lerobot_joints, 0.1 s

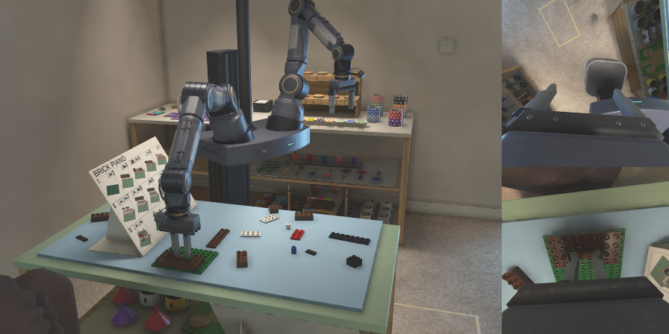R joints 44 64 -18 49 4 53 9, 435 -641 46, 0 1 -100, -87 -50 0, 24. L joints 25 -9 20 132 -20 56 7, 272 264 317, 0 0 -100, 0 -100 0, 110. Torso joints 581. Base. Camera 1549 -1301 719, -73 61 -31, 65 76 -3
{"right_j1.pos": 43.6, "right_j2.pos": 63.7, "right_j3.pos": -17.7, "right_j4.pos": 49.4, "right_j5.pos": 4.2, "right_j6.pos": 52.6, "right_j7.pos": 8.7, "right_grip.pos": 22, "left_j1.pos": 25.0, "left_j2.pos": -8.9, "left_j3.pos": 20.5, "left_j4.pos": 132.0, "left_j5.pos": -20.4, "left_j6.pos": 56.4, "left_j7.pos": 6.7, "left_grip.pos": 100, "t1.pos": 581.0, "forward.pos": 0.0, "left.pos": 0.0, "turn_left.pos": 0.0}

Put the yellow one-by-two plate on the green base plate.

{"right_j1.pos": 43.9, "right_j2.pos": 64.6, "right_j3.pos": -17.7, "right_j4.pos": 48.6, "right_j5.pos": 4.2, "right_j6.pos": 52.5, "right_j7.pos": 8.7, "right_grip.pos": 12, "left_j1.pos": 25.0, "left_j2.pos": -8.9, "left_j3.pos": 20.5, "left_j4.pos": 132.0, "left_j5.pos": -20.4, "left_j6.pos": 56.4, "left_j7.pos": 6.7, "left_grip.pos": 100, "t1.pos": 581.0, "forward.pos": 0.2, "left.pos": 0.2, "turn_left.pos": 0.0}
